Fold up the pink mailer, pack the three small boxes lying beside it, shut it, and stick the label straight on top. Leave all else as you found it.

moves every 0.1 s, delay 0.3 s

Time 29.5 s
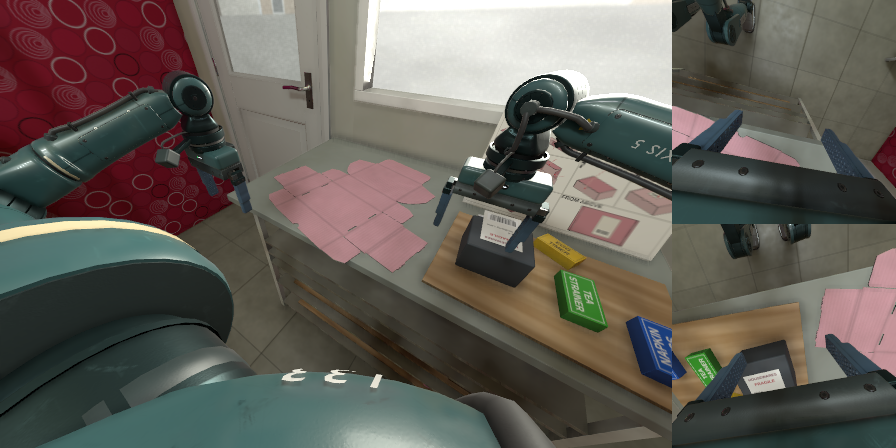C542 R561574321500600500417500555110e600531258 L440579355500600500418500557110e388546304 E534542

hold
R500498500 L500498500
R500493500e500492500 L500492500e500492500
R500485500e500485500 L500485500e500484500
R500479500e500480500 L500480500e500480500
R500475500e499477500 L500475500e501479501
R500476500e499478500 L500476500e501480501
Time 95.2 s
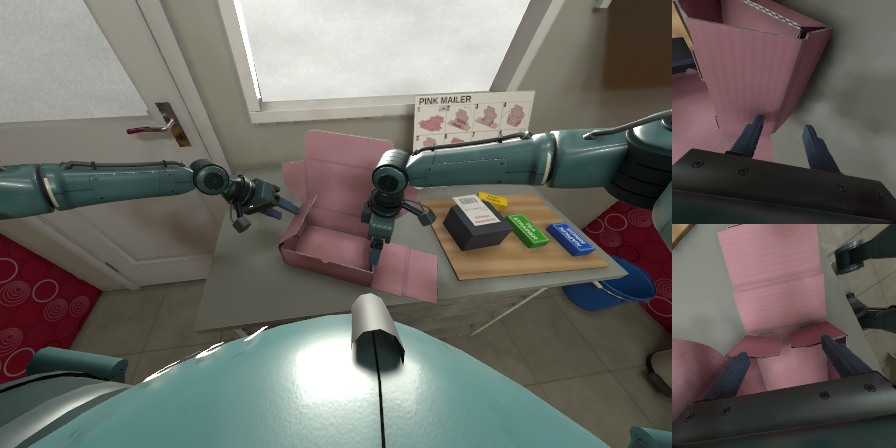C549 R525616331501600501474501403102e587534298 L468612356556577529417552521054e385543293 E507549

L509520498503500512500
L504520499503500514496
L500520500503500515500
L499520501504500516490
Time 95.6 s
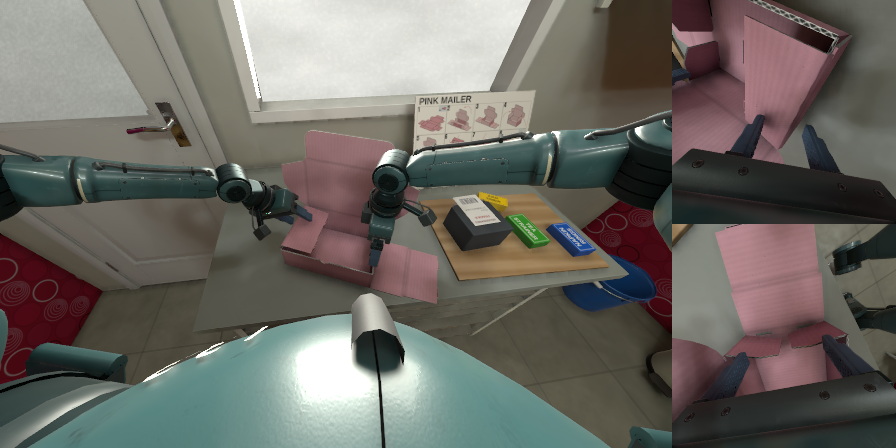C549 R525616330501600500474500404102e587534298 L476617354548582531412542523054e391542299 E507549

L498519502504500516500
L496518502504500515488
L494511502504500513500
L494504502503500510485
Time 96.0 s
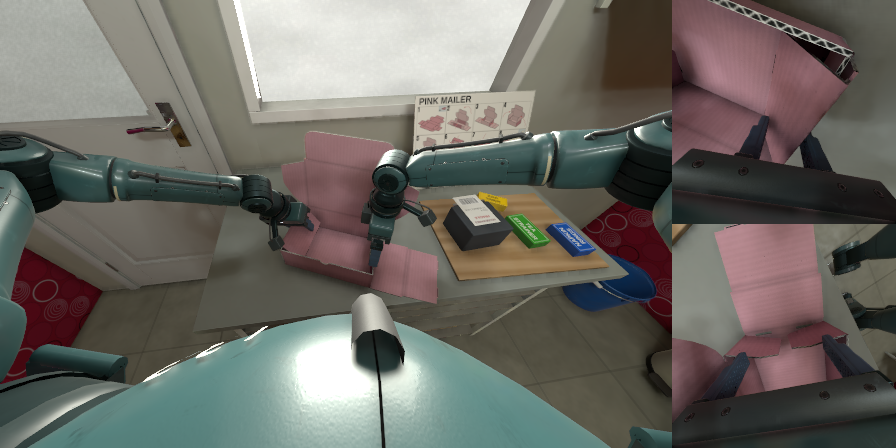C549 R525616330500600499474500403102e587534298 L476625353528589536405520525042e399543305 E507549

L492501502501499507500
L492499503500499504490
L493498504500500502491
L494497504
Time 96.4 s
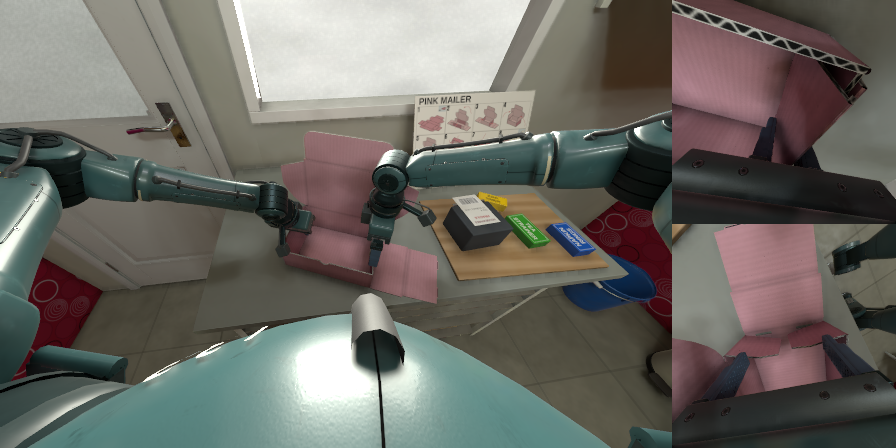C549 R525616330500600499474500403102e587534298 L474629354513591541403502525019e405544309 E507549

hold
L495499504
hold
hold
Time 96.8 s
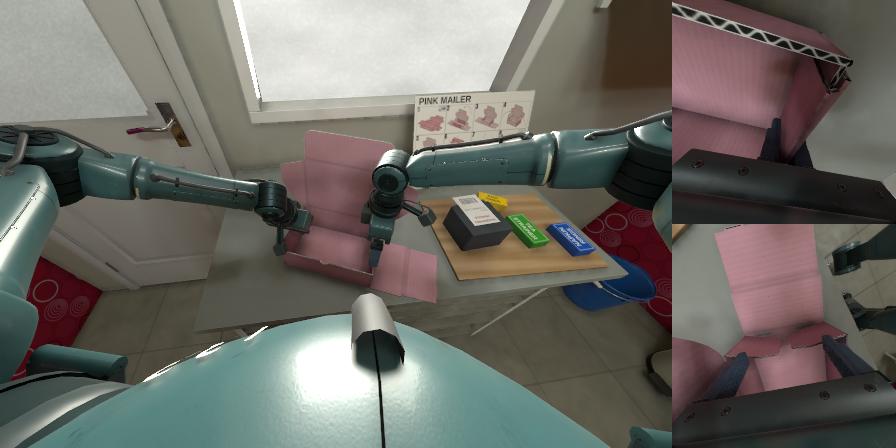C549 R525616330500600500475500403102e587534298 L473628354512591540404501526011e405543309 E507549

hold
hold
hold
hold
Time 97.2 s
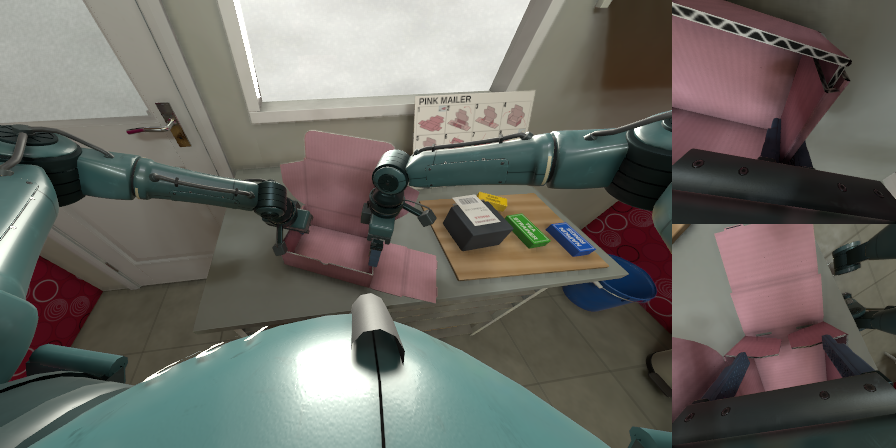C549 R525616330500600500475500403102e587534298 L473628354511591540404501526010e404543309 E507549

hold
hold
hold
L497506503501499502503
